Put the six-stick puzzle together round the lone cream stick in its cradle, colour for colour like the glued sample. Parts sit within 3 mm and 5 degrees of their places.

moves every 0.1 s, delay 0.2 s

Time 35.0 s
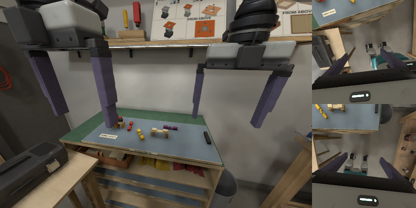C523 R544538310500600500595500469128e587494253 L463529298500600500595500469128e398489271 E518523

hold
B501500504
B502500513
B505500525
L499500500 B507500538
R499500501 B509500549
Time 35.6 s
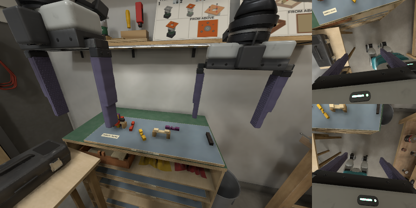C523 R544538310500600500595500469128e587494253 L463529298500600500595500469128e398489271 E518523

B511501558
R499500500 L499500500 B512501565
B513501570
R499500500 B514501573
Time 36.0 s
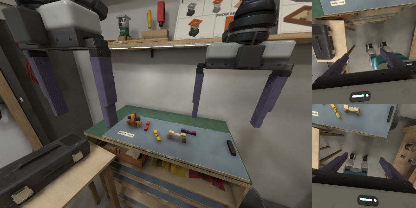C523 R544538310500600500595500469128e588494250 L462529298500600500595500469128e399489273 E518523

B514501574
B513501572
R500500500 B512501567
B511501561
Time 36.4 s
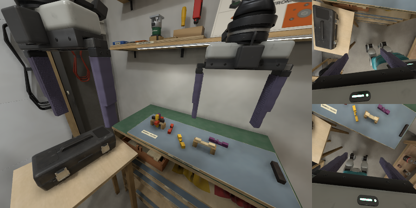C523 R544538310500600500595500469128e588494250 L462529298500600500595500469128e399489273 E518523

B510500553
B508500543
B506500531
R501500499 B503500519
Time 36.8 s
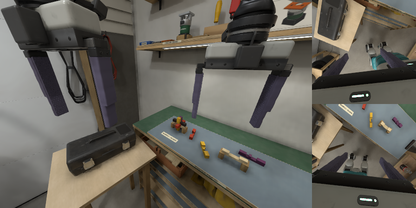C523 R544538310500600500595500469128e587494252 L462529298500600500595500469128e398489272 E518523

L501500500 B502500506
B507500492
R501500500 B516500477
R502501502 B527499463
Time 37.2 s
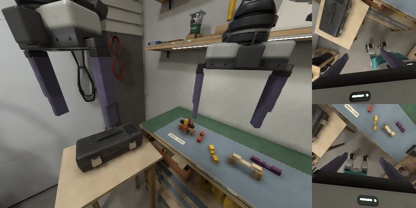C523 R544538310500600500595500469128e587494254 L463529298500600500595500469128e398489272 E518523

L502501503 B537498450
R502501501 B545498441
L502500501 B549497434
B551497431
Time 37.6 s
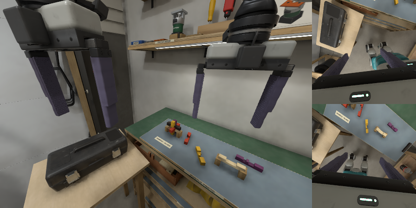C523 R544538310500600500595500469128e588494253 L463529298500600500595500469128e398489271 E518523

R501500499 B551497431
B549497434
B544497440
B537498449
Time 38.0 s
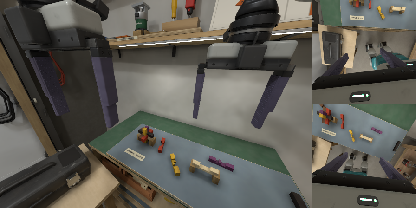C523 R544538309500600500595500469128e586494252 L463529298500600500595500469128e396489266 E518523

B529499461
R499499499 B518499475
B507500490
R498499498 L498499497
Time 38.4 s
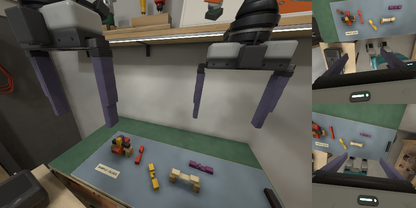C523 R544538309500600500595500469128e587494252 L463529298500600500595500469128e398489271 E518523

hold
hold
hold
hold
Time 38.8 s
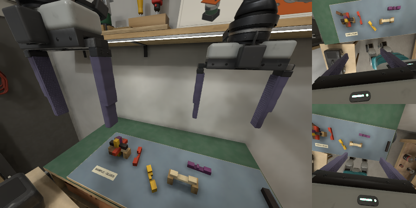C523 R544538310500600500595500469128e587494253 L463529298500600500595500469128e398489271 E518523

hold
E500501
E495517
E486545
E476576
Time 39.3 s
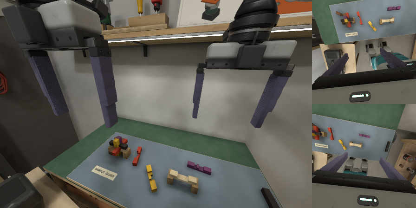C525 R543537310500600500595500470128e587493254 L462528298500600500595500470128e397488270 E518525

E470595
E470595
E477573
hold
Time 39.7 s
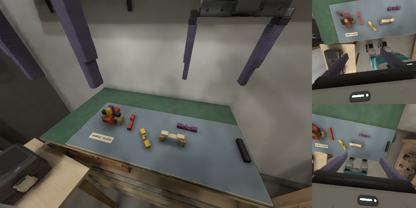C545 R534530317500600500598500481128e584486266 L454521296500600500598500481128e394481261 E512545

hold
hold
hold
hold
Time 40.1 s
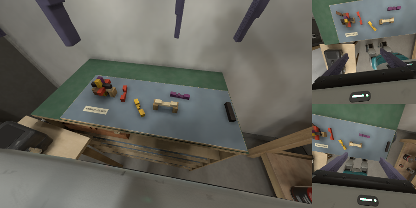C553 R530527320500600500599500485128e582483271 L451518295500600500599500485128e392478258 E509553

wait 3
L499500500500499500500
L496500501501497499500
L493499502501494498500
L491499503501492497500e493503491
L489499504501490496500e491504488
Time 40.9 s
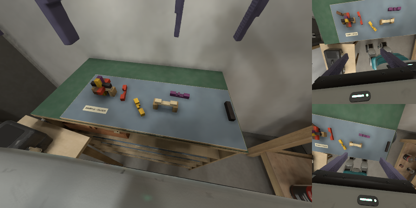C553 R530527320500600500599500485128e582483271 L450518295501600501599499489128e391479257 E509553

L487499504502488496500e489506488
L484499504502486495500e487509486
L482500504501484493500e485511485
L481501505501483492500e483514484
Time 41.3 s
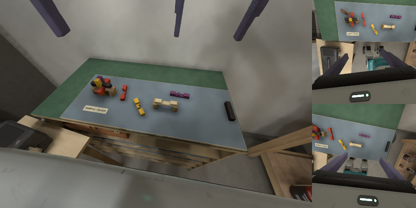C553 R530527320500600500599500485128e582483271 L445518297507600504600493506128e386482251 E509553

L480502505501482491500e483516484
L479504505500480490500e482519484
L479506505499480489500e482522485
L481508505498480488500e482526487
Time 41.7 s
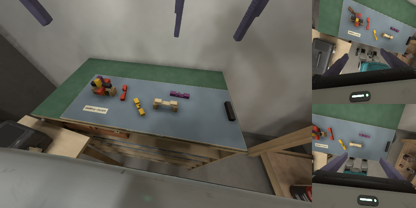C553 R530527320500600500599500485128e582483271 L435519299521597509590477536128e378490244 E509553

L483509506497480486500e483528489
L486512507496481486500e484530491
L490514507494482485500e485532495
L494516508493484485500e487533499
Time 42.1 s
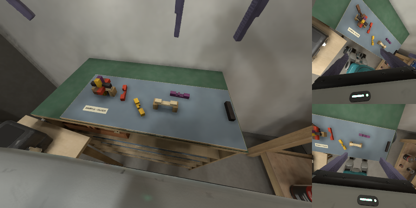C553 R530527320500600500599500485128e582483271 L428523302538591514568462562128e370503239 E509553

L499517509492485485500e489534504
L504518510490487486500e491534508
L508520511490490488500e494532513
L511521511490492490500e496531516
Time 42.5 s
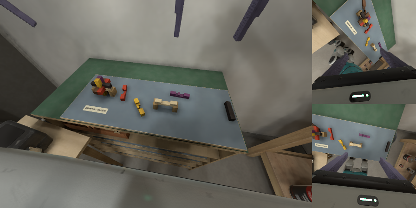C553 R530527320500600500599500485128e582483271 L427530305554583514545458579128e365518240 E509553

L515521511489494492500e498529520
L518522511489496494500e502523524
L521523510490498497500e504521526
Re501500500 L522522510491499500500e506516528
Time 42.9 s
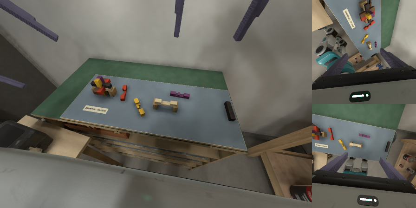C553 R530527320500600500599500485128e582483271 L433540311565575507528467590128e364530249 E509553

L524521509492500502500e507511528
Re500501500 L528520508492501504500e510506532
L527520507493502506500e511501531
L524518505495501507500e511498528
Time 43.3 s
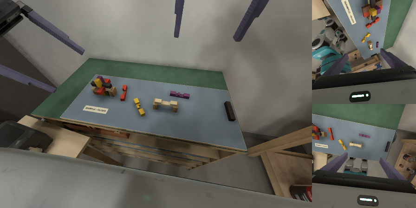C553 R530527320500600500599500485128e582483272 L443549315565576498528479593128e367536262 E509553

Re500501500 L523517503496501508500e513493526
Re499502500 L521515503497501510500e514489525
L519514504498501511500e515486524
L515514503499500512500e515483521
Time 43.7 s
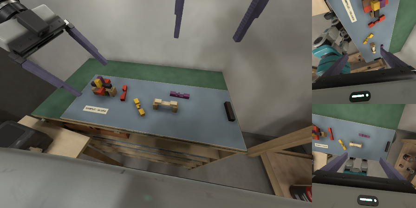C553 R530527320500600500599500485128e582483272 L453556317555583490533490594128e373533275 E509553

L511513503500499512500e514481517
L508511504501499512500e514481515
L505509505501498513500e514481514
L502508505502498513500e513480511
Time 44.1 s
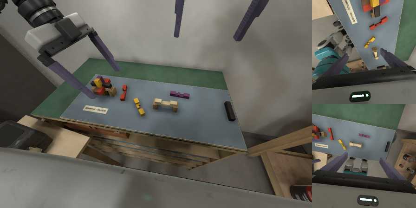C553 R530527320500600500599500485128e582483271 L460563319536593488533499594128e380525283 E509553

L499507505503498512500e512480508
L497506506503497511500e511479505
L496505506503497510500e510482504
L495503506504497509500e509485503
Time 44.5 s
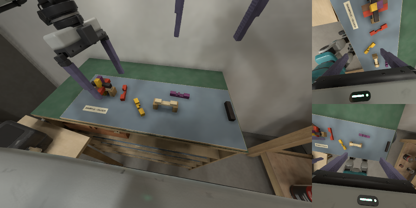C553 R530527320500600500599500485128e582483271 L460566321520598492530502595128e385516287 E509553

L494502505503497508500e508485501
L495501504503498507500e507487501
L495500504503498506500e506489501
L496500503502498505500e504491500
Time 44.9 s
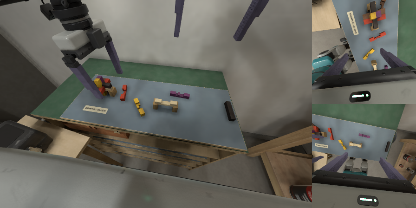C553 R530527320500600500599500485128e582483271 L457567323505600498525501597128e389510288 E509553

L497501502501499503500e503495500
L498500502e501497499
Le500500500
hold
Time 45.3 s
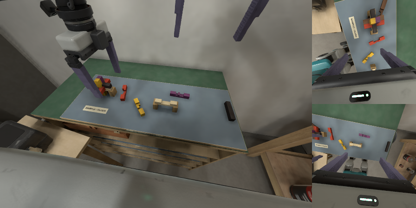C553 R530527320500600500599500485128e582483271 L456567324500600500523500597128e390507288 E509553

hold
R505503499503494501460 L511504503500500500460
R511505499506488501460 L524509506500500500460
R518507499509482502460 L537513510500500501460
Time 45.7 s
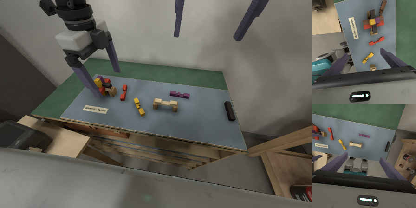C553 R530527320500600501599500487128e584483271 L457567325500600500523500597128e392507290 E509553

R521510498512476503460 L546516513501500500460e539495524
R524511497514472505460 L553519515501500500460e546497525
R525511496515469506468 L557520516500500500462e552502525
R525512495515468506500 L558520516
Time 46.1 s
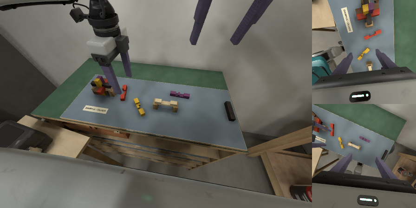C553 R539531319491598518597504525077e603489264 L477575331499600500523500597063e409506300 E509553

R525513494514468508500e547537469 L558520517501500499500
R524512493512468510500 L558520517
R524511492511469511500 L557520516
R523511491510469512500 L553519515
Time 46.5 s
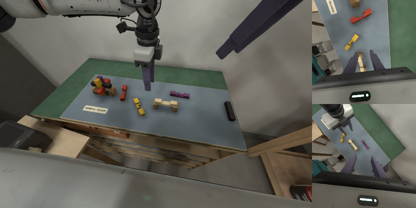C553 R549536317470591529577505564056e624506251 L500583337499600499523501597046e434510309 E509553

R522510491510469513500 L545517513
R520509491508472512500 L529515509
R517508492506476509500 L515514506
R512505494505482507500 L505509504
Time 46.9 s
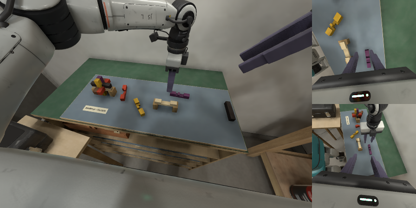C553 R559541313441578521538504592056e633522240 L521591343499600499523501597046e455518310 E509553

R508503496503489505500 L501503501
R504502498502495502500
R501501499501498500500
hold
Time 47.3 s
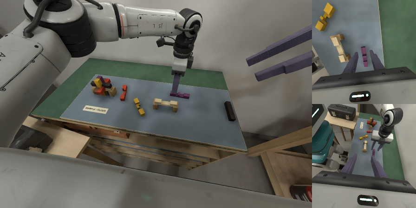C553 R564543311430571511515500599056e634526238 L523594344500600500523500597046e457519310 E509553

hold
L500512500
L500523499
L500525499
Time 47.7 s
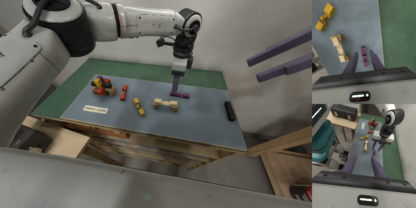C553 R564543311430571510514500599056e634526239 L523595344500600500523500597046e456520310 E509553

L500520500
L501511500
hold
hold
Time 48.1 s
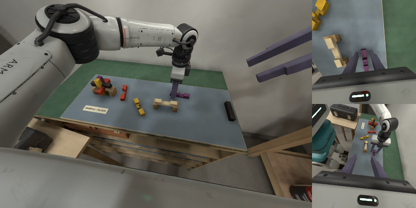C553 R564543311430571511514500599056e634526239 L523605344500600500523500597046e457524311 E509553

hold
L499500500500500500460
L499500500500500500460
L500500500500500500460
hold
